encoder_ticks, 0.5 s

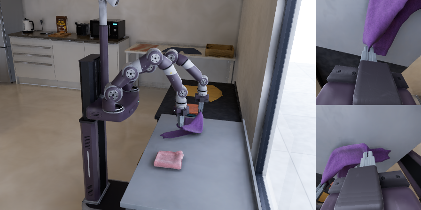R joints -18 39 6 103 2 30 66, 460 -58 927, 3 3 -100, -77 -64 -4, 2. L joints 3 59 -7 79 0 49 -88, 572 216 923, 0 -1 -100, -100 -9 0, 4. Torso joints 726. Base. Camera 593 -1752 1723, -15 92 -37, 98 18 4
1847,2488,2114,3224,2071,2386,2801,2,2084,2723,1967,2945,2054,2604,1044,4,726,0,0,2048

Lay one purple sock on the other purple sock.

1797,2492,2184,3300,2080,2237,2834,0,2109,2684,2036,3078,2056,2442,1022,0,726,0,0,2048
